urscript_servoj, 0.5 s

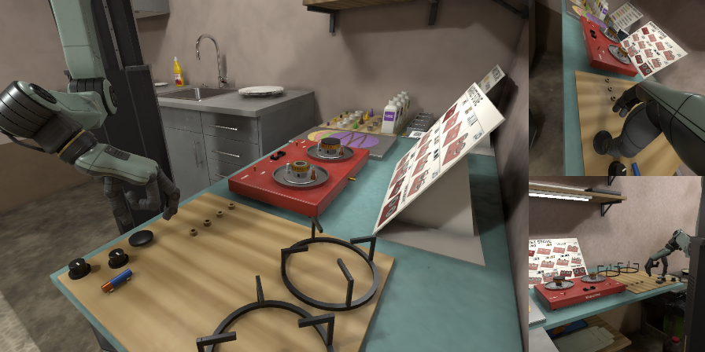R joints -1 5 97 38 -98 -81, 476 131 72, 0 2 -100, 2 100 2, 61, tips 20 16 149, 31 97 150, 9 96 150, -13 48 80. Torso joints 755. Base. Camera 1005 258 373, -88 21 -43, 26 97 -4
servoj([-0.0102, 0.0820, 1.6946, 0.6707, -1.7113, -1.4178])
rq_move(120)
set_thumb([0.020, 0.016, 0.149])
set_index([0.031, 0.097, 0.150])
set_middle([0.009, 0.096, 0.150])
set_ring([-0.013, 0.048, 0.080])
set_torso([0.755])
set_base([0.000, 0.000, 0.0000])

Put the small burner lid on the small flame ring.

servoj([0.0262, 0.1192, 1.6451, 0.6582, -1.7567, -1.4982])
set_base([0.000, 0.000, 0.0003])
